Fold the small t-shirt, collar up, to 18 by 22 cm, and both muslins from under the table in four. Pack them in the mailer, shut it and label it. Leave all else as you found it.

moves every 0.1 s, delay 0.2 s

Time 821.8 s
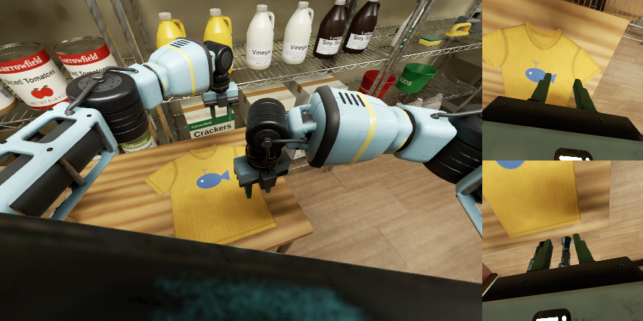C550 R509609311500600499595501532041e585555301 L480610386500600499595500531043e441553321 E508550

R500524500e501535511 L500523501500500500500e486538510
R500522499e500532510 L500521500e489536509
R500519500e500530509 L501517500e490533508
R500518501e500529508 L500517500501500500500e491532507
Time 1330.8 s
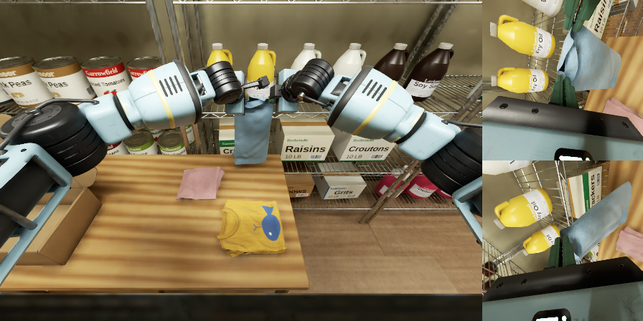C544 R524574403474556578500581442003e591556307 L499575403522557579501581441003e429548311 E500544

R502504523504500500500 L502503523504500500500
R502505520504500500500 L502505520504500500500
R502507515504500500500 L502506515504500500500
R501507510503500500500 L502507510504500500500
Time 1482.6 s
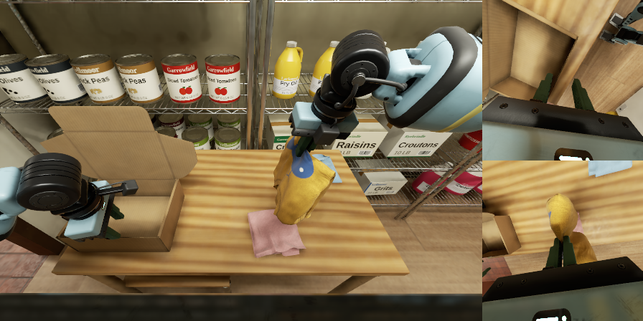C544 R535577336489597520599510503005e611536296 L420613307495599514521515403039e358555258 E500544

B499534500
B499535500
B499537500
B499538500
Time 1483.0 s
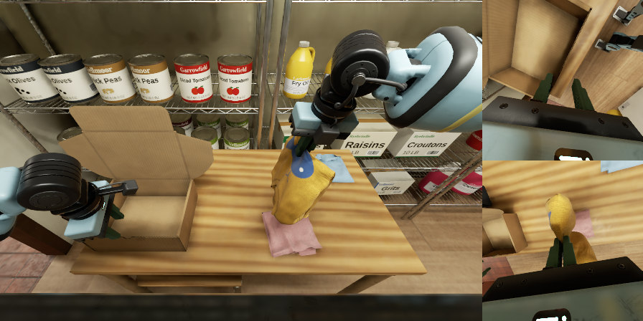C544 R535577336489597520599510503005e611536296 L420613307495599514521515403039e358555258 E500544

B499539500
B499539500
B499540500
B499540500
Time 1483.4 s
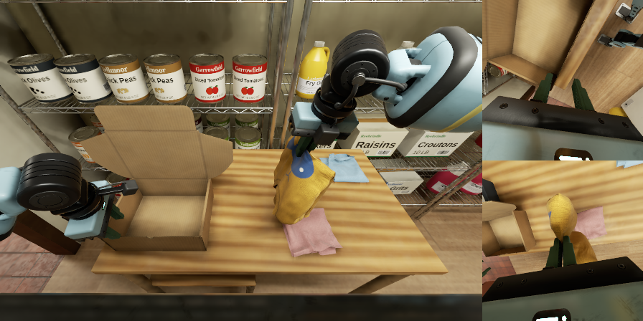C544 R535577336489597520599510503005e611536296 L420613307495599514521515403039e358555258 E500544

B499540500
B499540500
B499539500
B499538500
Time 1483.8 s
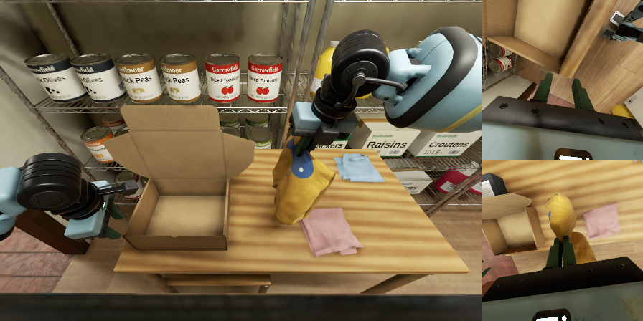C544 R535577336489597520599510503005e611536296 L420613307495599514521515403039e358555258 E500544

B499537500
B500536500
B500535500
B499533500
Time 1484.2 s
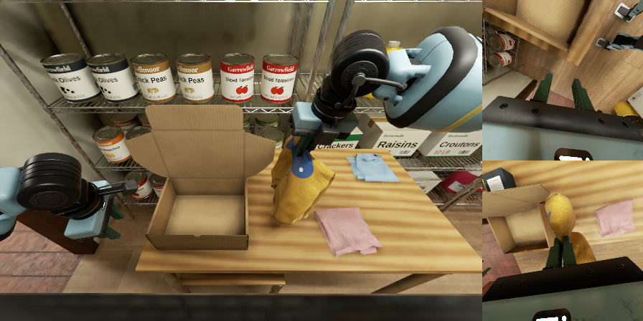C544 R535577336489597520599510503005e611536296 L420613307495599514521515403039e358555258 E500544

B499531500
B499529500
B499527500
B499524500
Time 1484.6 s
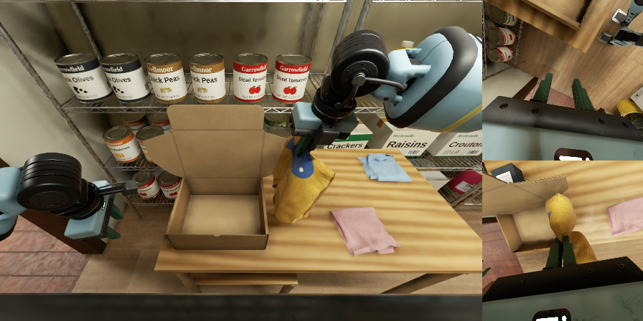C544 R535577336489597520599510503005e611536296 L420613307495599514521515403039e358555258 E500544

B500521500
B500519500
B500516500
B500513500
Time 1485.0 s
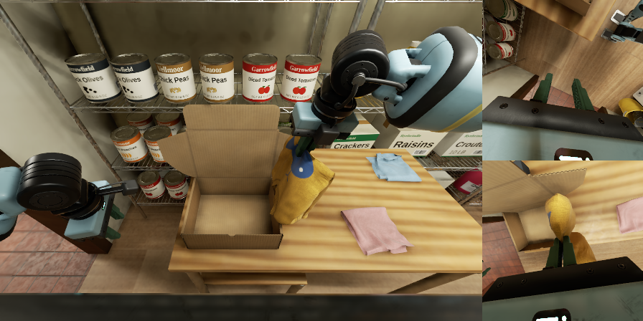C544 R535577336490597520599510503005e611536296 L420613307495599514521515403039e358555258 E500544

B500510500
B499507500
B499504500
hold
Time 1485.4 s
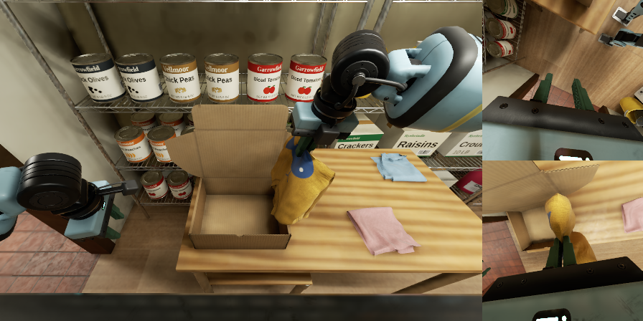C544 R535577336490597520599510503005e611536295 L420613307495599514521515403039e358555258 E500544

hold
hold
hold
hold
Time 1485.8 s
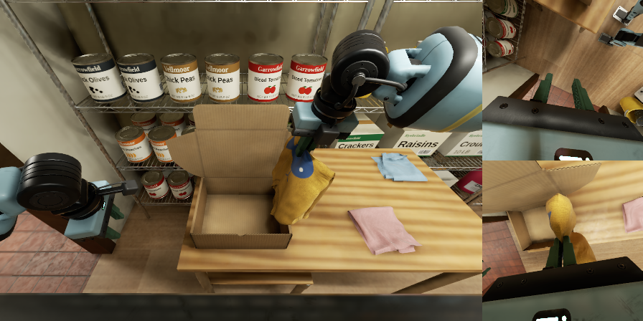C544 R535577336489597520599510503005e611536296 L420613307495599514521515403039e358555258 E500544

hold
hold
hold
hold
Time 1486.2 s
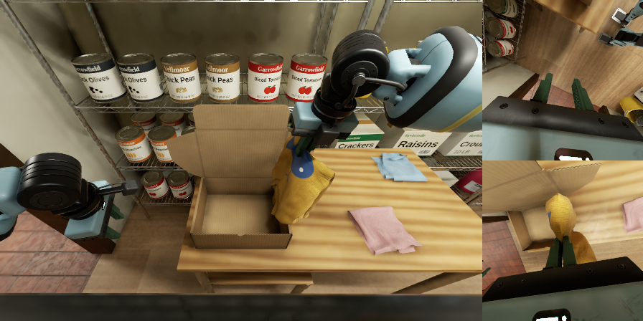C544 R535577336489597520599510503005e611536296 L420613307495599514521515403039e358555258 E500544

hold
hold
hold
hold
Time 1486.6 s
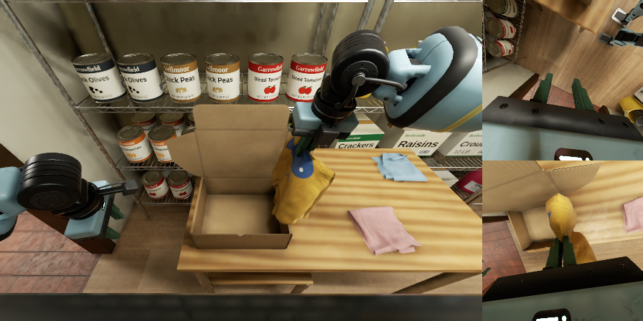C544 R535577336489597520599510503005e611536296 L420613307495599514521515403039e358555258 E500544

hold
hold
hold
hold
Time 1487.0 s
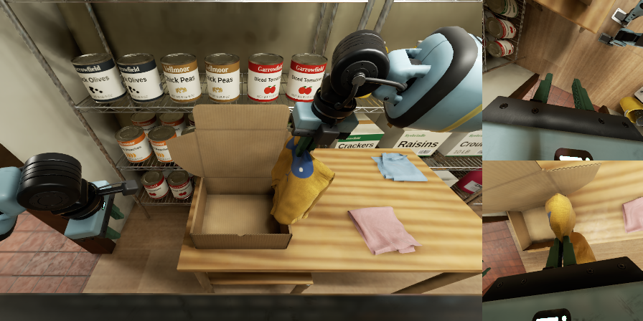C544 R535577336489597520599510503005e611536296 L420613307495599514521515403039e358555258 E500544

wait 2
R499500500
R495500501
R491500501
R485499502500501500500
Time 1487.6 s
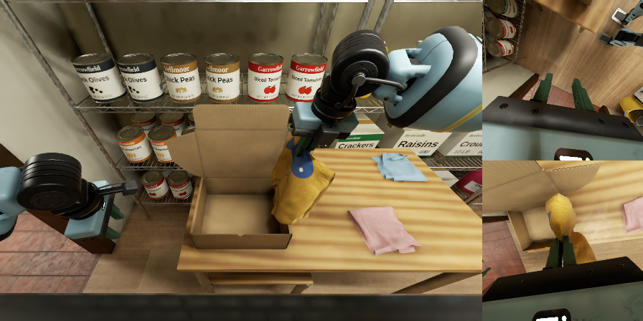C544 R534577336489597520599510503005e610536296 L420613307495599514521515403039e358555258 E500544

R480499502500502500500
R478499503
R478500503501501500500
R478500502501501500500
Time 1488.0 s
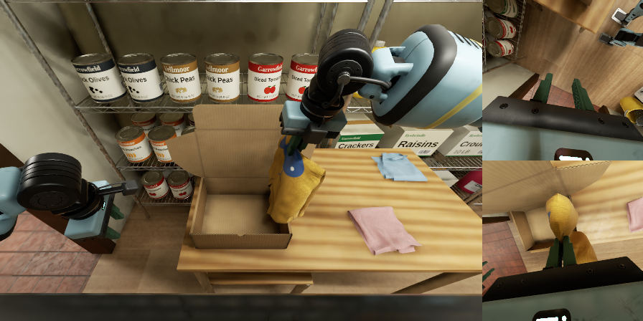C544 R527577336490597520599510501005e603535300 L420613307495599514521515403039e358555258 E500544

R478499502500501500500
R478499502500502500500
R478500502
R478500502501501500500
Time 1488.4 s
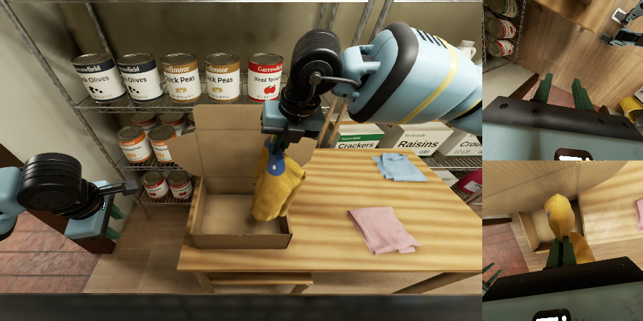C544 R518577337490597520600510500005e595534304 L420613307495599514521515403039e358555258 E500544

R478500502500502501500
R477500501500502501500
R477501501500502501500
R476501501
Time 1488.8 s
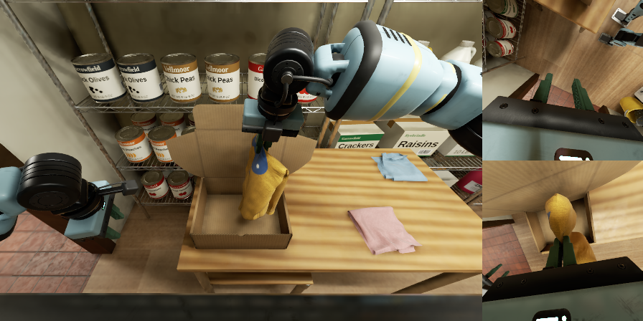C544 R508577338490597521599511497005e586534307 L420613307495599514521515403039e358555258 E500544

R475502500500502501500
R476503500501502501500
R476503500501502501500
R477503500500502501500
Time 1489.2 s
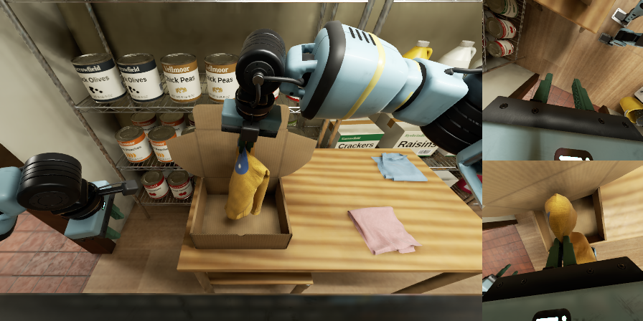C544 R498578338490597521599511494005e577534310 L420613307495599514521515403039e358555258 E500544

R478504500500502501500
R480505500500502501500
R482505500500502501500
R485507500500502501500
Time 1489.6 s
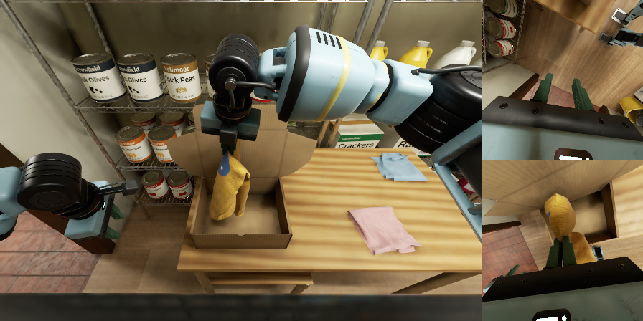C544 R488579338489597522599513492005e568534311 L420613307495599514521515403039e358555258 E500544

R487510500
R489514500500501500500
R489517500500502500500e489505501
R490521501e490507501
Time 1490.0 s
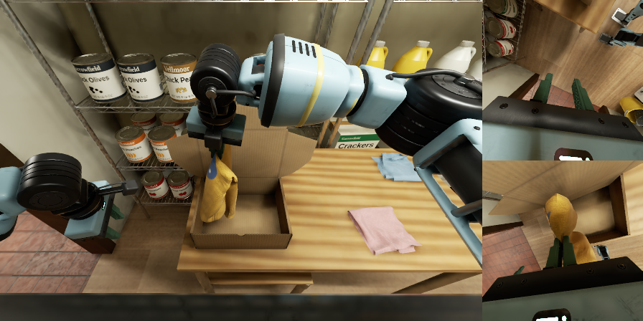C544 R482583338489597522599514490005e563536312 L420613307495599514521515403039e358555258 E500544

R491523500
R492523500500501500500
R492522500
R493521500500501500500
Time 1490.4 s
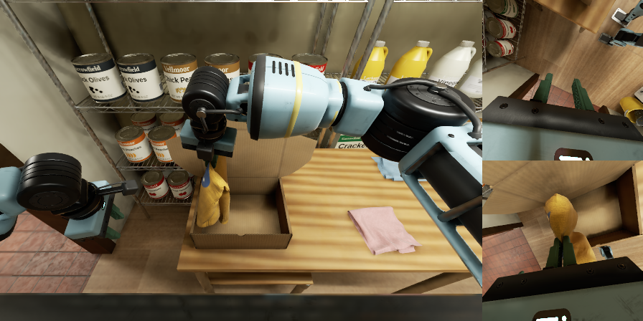C544 R478592338490597522598513488005e559540312 L420613307495599514521515403039e358555258 E500544

R494521500
R494521500
R495521500
R496516500
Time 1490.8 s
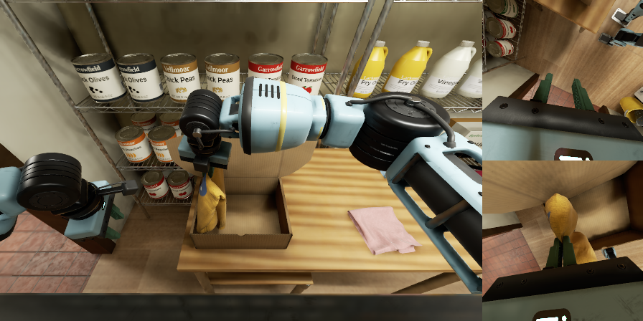C544 R475601338490597522598513487005e556545312 L420613307495599514521515403039e358555258 E500544

R497512500
R499506500
hold
hold
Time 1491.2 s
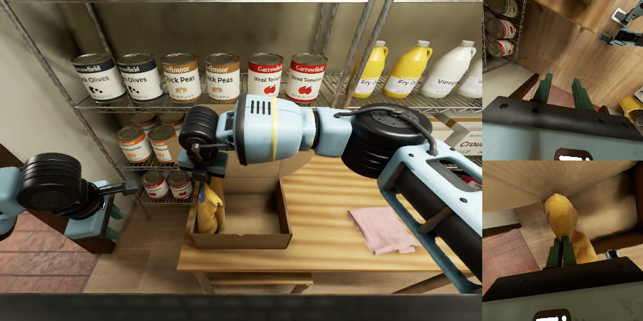C544 R473608339490597523598513487005e554548312 L420613307495599514521515403039e358555258 E500544

hold
R500500500
hold
hold
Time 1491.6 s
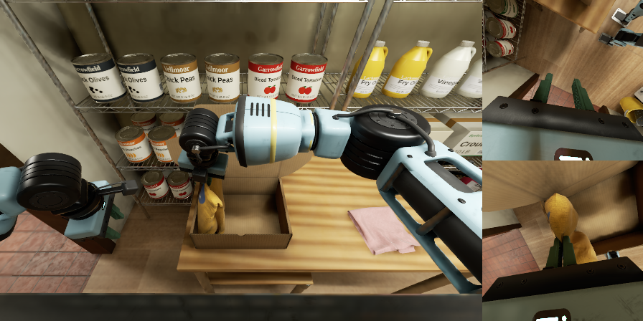C544 R473608338490597523598513487005e554548312 L420613307495599514521515403039e358555258 E500544

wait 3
R496500500500500501500
R491501500
R487502500501499502500
R487504501501498503500
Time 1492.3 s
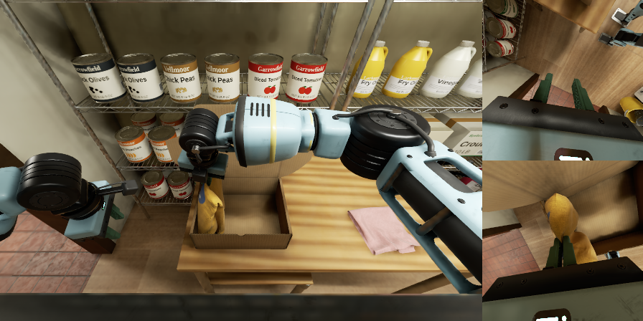C544 R472608339489597522598514487005e553549312 L420613307495599514521515403039e358555258 E500544

R491508501500498502500
R495511500500498501500
R499511500
R502509500500499501500
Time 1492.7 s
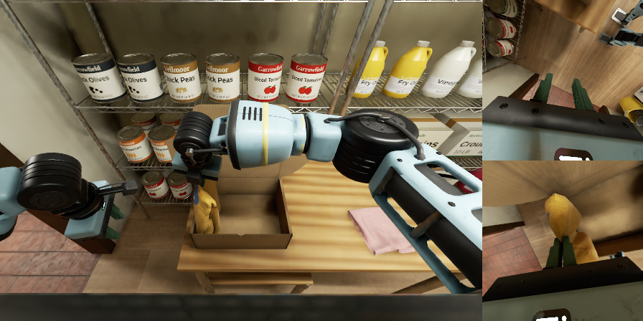C544 R468611339486596523598517489005e551551311 L420613307495599514521515403039e358555258 E500544

R507506501500499501500
R512504501500498502500
R516502501
R518502500500499502500
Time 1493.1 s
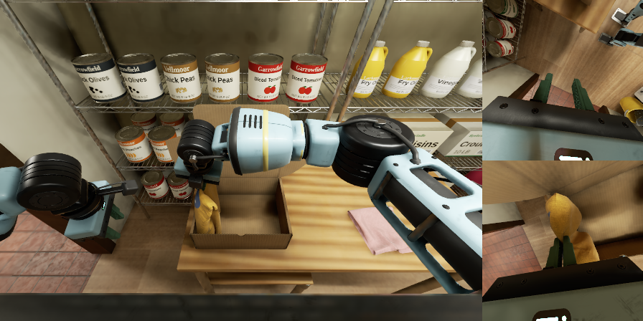C544 R469614339484596523598518491005e554553312 L420613307495599514521515403039e358555258 E500544

R516502500
R515503501500499501500
R514504501500498501500
R514505500
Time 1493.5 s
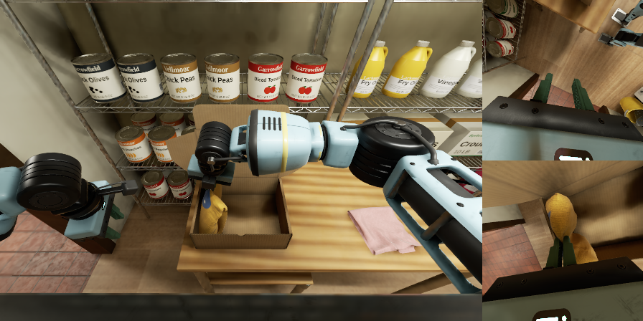C544 R476615339482596522598520493005e562554312 L420613307495599514521515403039e358555258 E500544

R514505500500499501500
R513505500500499501500
R513506500500498501500
R513506501
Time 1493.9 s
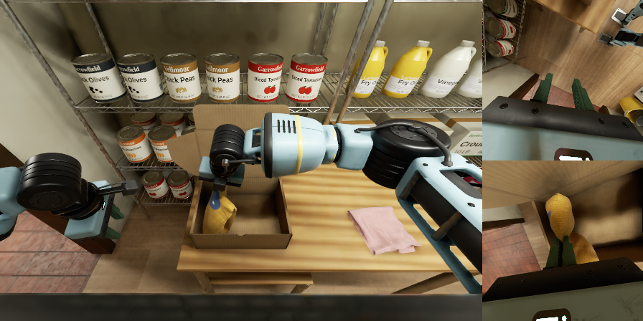C544 R482617339480595522597522495005e569555312 L420613307495599514521515403039e358555258 E500544

R513506501500499501500
R513506500500499501500e514500498
R513507500
R512507500500499500500
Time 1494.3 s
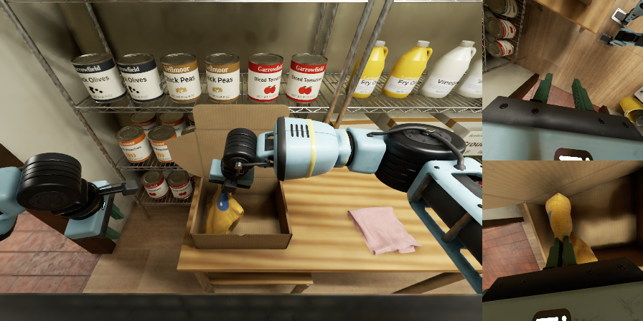C544 R488620339478595522597523497005e575556311 L420613307495599514521515403039e358555258 E500544

R512508500500499500500
R512508500
R512509500500499500500
R511509500
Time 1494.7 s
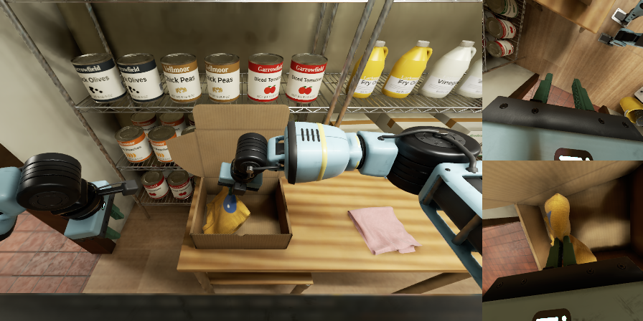C544 R493623339477595521597523499005e580558310 L420613307495599514521515403039e358555258 E500544

R511509500500499500500
R511509500
R509509500500499500500
R507507500
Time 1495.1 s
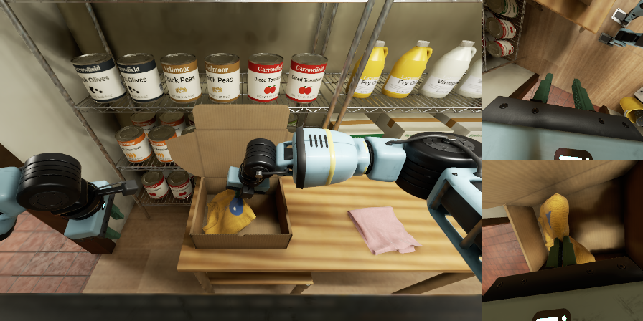C544 R498627339477595521597523500005e584560308 L420613307495599514521515403039e358555258 E500544

hold
hold
hold
hold
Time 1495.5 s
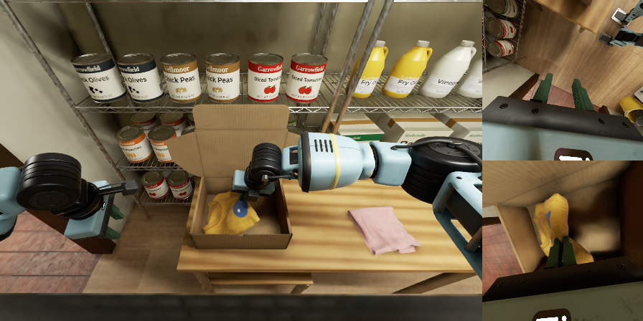C544 R500629339477595521597523501005e586561308 L420613307495599514521515403039e358555258 E500544

hold
R500499501
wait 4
R502502500
R505505500
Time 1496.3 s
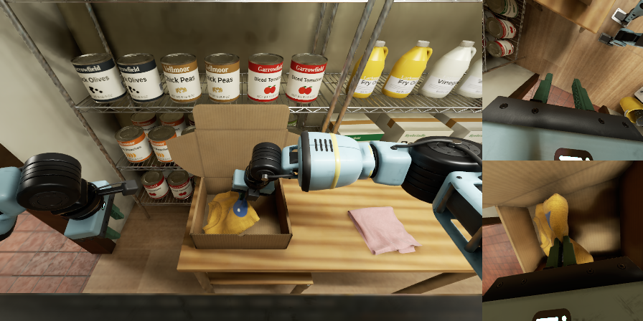C544 R500629340477595521597523501005e585560308 L420613307495599514521515403039e358555258 E500544

R507508500500500499500
R509509501
R509509501500500498500
R509510500
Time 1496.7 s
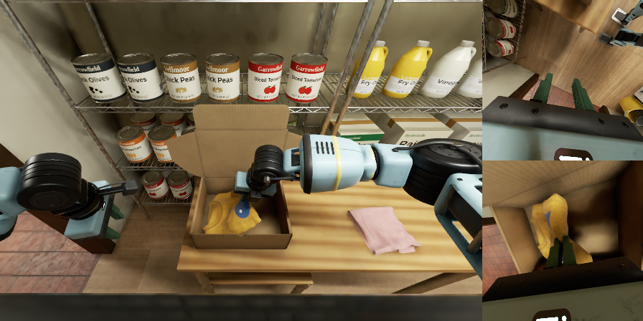C544 R503632340478595521597522501005e587562307 L420613307495599514521515403039e358555258 E500544

R509510500500499498500
R509510500
R509510500500500498500
R509510500500500498500
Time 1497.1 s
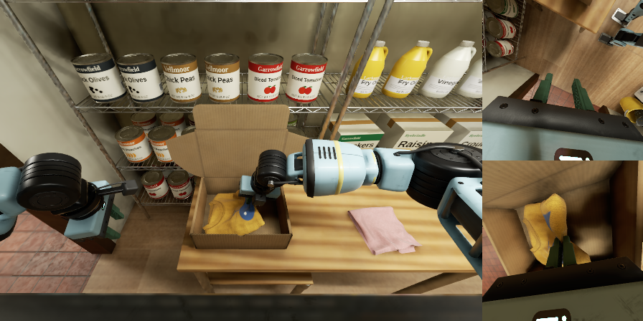C544 R507636340480596521598520502005e589563306 L420613307495599514521515403039e358555258 E500544

R509510500500500497500
R509510500500500497500e500500500
R508511500500500497500
R508511501500500497500
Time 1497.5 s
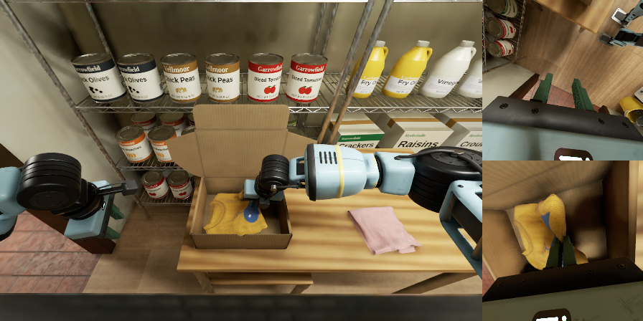C544 R511641340484597521599516501005e589564306 L420613307495599514521515403039e358555258 E500544

R508511500500500497500
R509510500500500497500
R509510500500500497500
R509510500500499496500
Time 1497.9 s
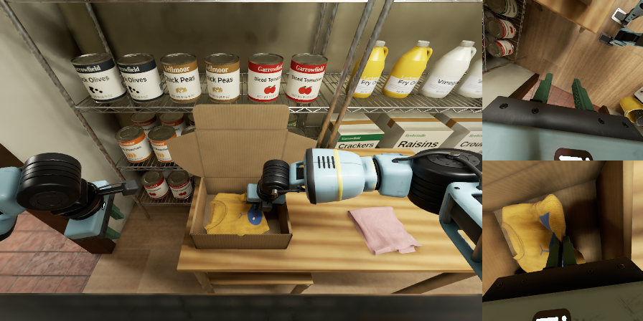C544 R514645340488597521599512501005e590566306 L420613307495599514521515403039e358555258 E500544

R507509500500499496500
R504506500
R502503500500500499500
hold
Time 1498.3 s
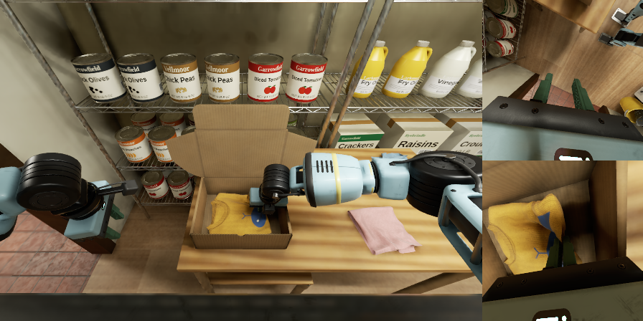C544 R517649340492598521600507502005e589567305 L420613307495599514521515403039e358555258 E500544

hold
hold
R500500500
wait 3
R501500500500500500511
R503500500
R505500500500500500514
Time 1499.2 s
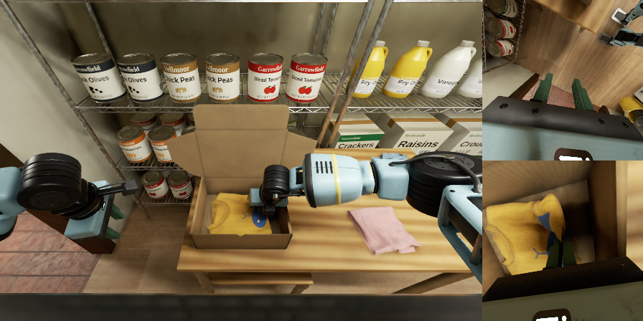C544 R517649340493598521600507502008e589567305 L420613307495599514521515403039e358555258 E500544

R506500500
R506500500
R506500500
R506500500
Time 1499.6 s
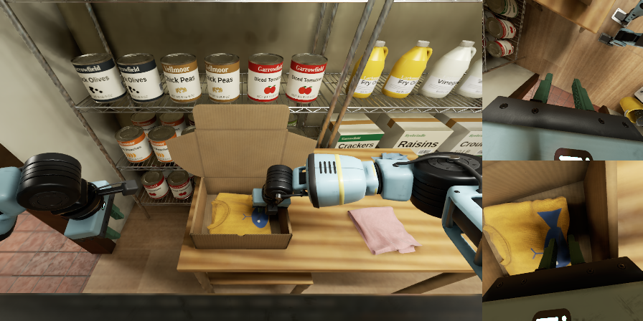C544 R520649340493598521600507502022e591567305 L420613307495599514521515403039e358555258 E500544

R506499500500500499500
R506499500500500498500
R505497500500501497500
R503493500
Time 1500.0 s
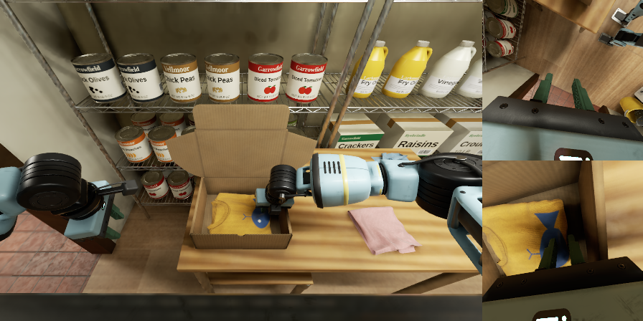C544 R522649340494598521600506502022e593566304 L420613307495599514521515403039e358555258 E500544

R501488500500500499500
R501483499e502487502
R499479497
R498476496500500500504
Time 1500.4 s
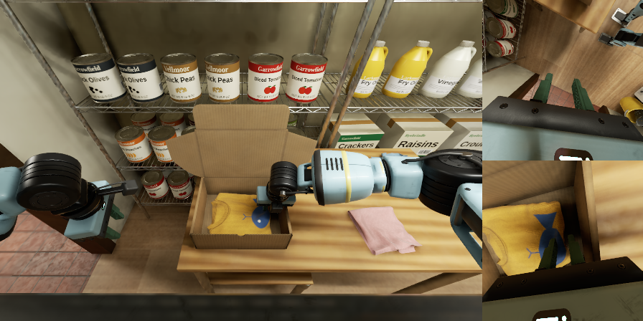C544 R523644340496598521600504502022e594563305 L420613307495599514521515403039e358555258 E500544

R497473494
R496474494
R496483496
hold
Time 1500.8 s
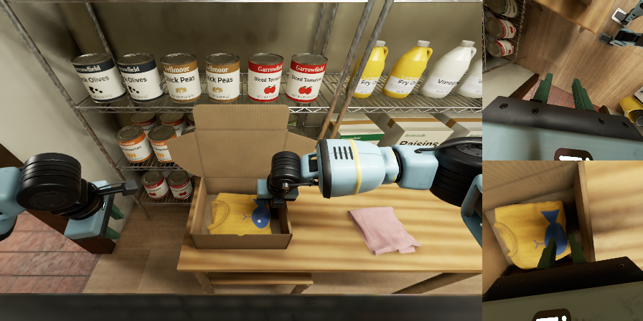C544 R522633338496598521600504502026e595557305 L420613307495599514521515403039e358555258 E500544

hold
hold
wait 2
R500500500 L508500502499501499500
L517501505499503498500
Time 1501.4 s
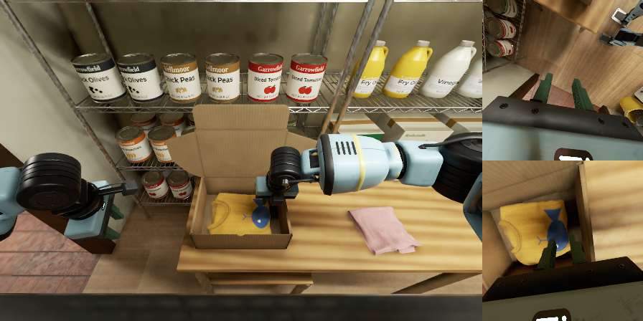C544 R522632337496598521600504502026e595556305 L420613307495599514521515403039e358555258 E500544

L527502508498505497500
L535503510497506496500
L539504510497506496500
L538504510497506496500
